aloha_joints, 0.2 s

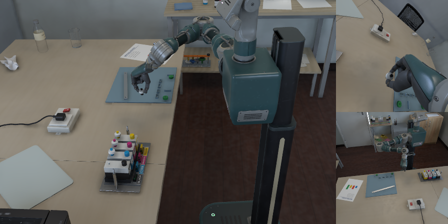R joints 72 80 -70 137 52 -86 79, 435 -272 905, 0 -1 -100, 93 -38 0, 11, tips 15 28 124, 15 62 126, 6 45 63, -10 42 56, -22 42 51. Torso joints 601. Base. Camera 311 1151 1768, 1 -82 -57, -100 3 -5
[1.250, 1.391, -1.230, 2.386, 0.910, -1.504, 1.374, 0.11, 0.015, 0.028, 0.124, 0.015, 0.062, 0.126, 0.006, 0.045, 0.063, -0.010, 0.042, 0.056, -0.022, 0.042, 0.051, 0.601, 0.000, 0.000, 0.000]

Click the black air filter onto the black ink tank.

[1.328, 1.155, -1.290, 2.361, 0.891, -1.643, 1.473, 0.00, 0.017, 0.043, 0.120, 0.018, 0.048, 0.121, 0.006, 0.045, 0.063, -0.010, 0.042, 0.056, -0.021, 0.041, 0.051, 0.601, 0.000, 0.000, 0.000]
